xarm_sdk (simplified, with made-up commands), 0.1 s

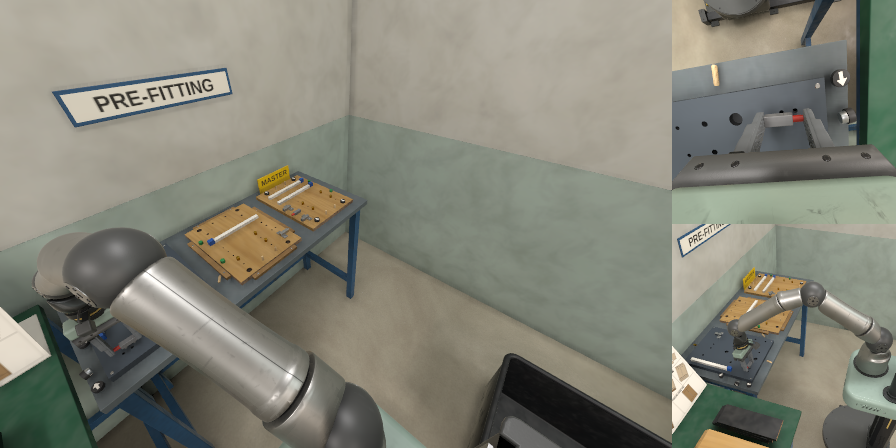R 600 185 32, -17 0 -99, 7 100 -1, 49. Base. Camera -14 84 674, 49 -60 -63, -78 -63 0
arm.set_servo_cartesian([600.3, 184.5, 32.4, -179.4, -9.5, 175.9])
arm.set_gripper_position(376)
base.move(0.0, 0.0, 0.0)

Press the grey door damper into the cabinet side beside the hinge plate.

arm.set_servo_cartesian([606.4, 143.3, 40.5, -177.7, -7.6, 163.2])
arm.set_gripper_position(299)
